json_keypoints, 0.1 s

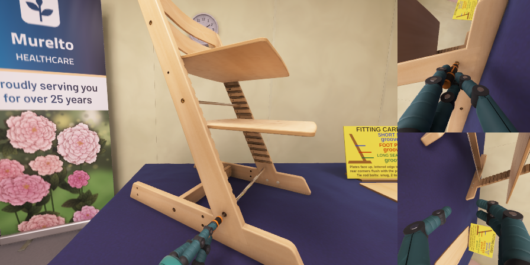R 484 -388 222, 83 25 -49, 47 15 87, 46, tips 0 -32 145, 12 31 147, -12 32 146. L 526 21 73, 87 -50 -1, -9 -14 -99, 0, tips 0 -10 147, 12 -35 158, -12 -11 156. Base. Head 5 7. Camera 199 9 363, 99 9 -13, 9 -100 0
{"right": {"points": [384.3, -418.6, 281.4, 468.6, -393.3, 193.4, 499.7, -383.2, 251.0], "thumb": [0.0, -31.9, 145.4], "index": [11.5, 31.3, 146.7], "middle": [-11.5, 31.6, 146.3]}, "left": {"points": [421.9, 81.4, 73.7, 524.9, 20.0, 63.1, 526.7, 22.9, 82.8], "thumb": [0.0, -9.6, 147.4], "index": [11.5, -34.5, 157.6], "middle": [-11.5, -10.7, 156.2]}, "base": [0.0, 0.0, 0.000], "head": [0.094, 0.127]}

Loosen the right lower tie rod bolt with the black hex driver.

{"right": {"points": [385.3, -418.7, 280.8, 469.5, -393.4, 192.7, 500.6, -383.3, 250.2], "thumb": [0.0, -31.6, 145.5], "index": [11.5, 31.1, 146.7], "middle": [-11.5, 31.3, 146.2]}, "left": {"points": [424.7, 78.0, 76.5, 527.6, 16.4, 65.2, 530.6, 21.2, 84.4], "thumb": [0.0, -45.5, 116.4], "index": [11.5, 28.8, 136.6], "middle": [-11.5, -16.7, 157.2]}, "base": [0.1, -0.1, 0.000], "head": [0.092, 0.127]}
